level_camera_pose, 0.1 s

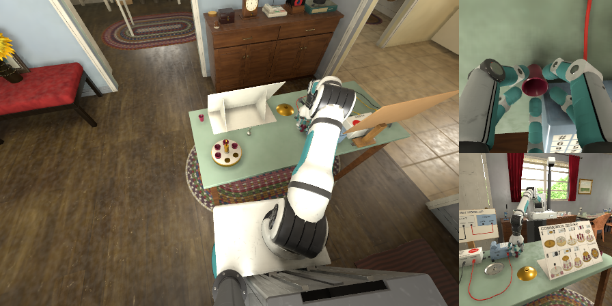R 451 793 684, 9 99 -11, 76 -14 -63, 38, tips 0 -26 147, 26 -8 147, 16 22 147, -16 22 147, -26 -8 147. Base. Camera 837, 0 85 53, 100 0 0
R613698421509599489576486437038t500500500i500500500m500500500r500500500l500500500 B500500500

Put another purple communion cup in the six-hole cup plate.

R613699421509599489576486437029t500506500i495501500m497496500r504495500l506502500
